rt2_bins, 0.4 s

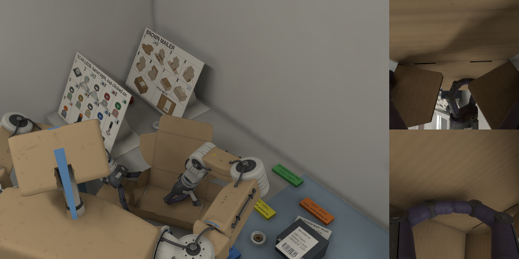R 441 -67 803, 1 41 -91, -75 61 26, 0, tips 0 -7 125, 0 4 127. L 420 46 815, -1 -72 -69, 100 -1 0, 126, tips 0 93 132, 0 -91 137. Base. Camera -470 -447 1983, 72 24 -65, 31 -95 0

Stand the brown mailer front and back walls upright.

0 128 128 128 128 128 128 250 128 117 134 128 144 139 127 129 130 128 128 128 0 128 120 133 128 136 130 128 128 128
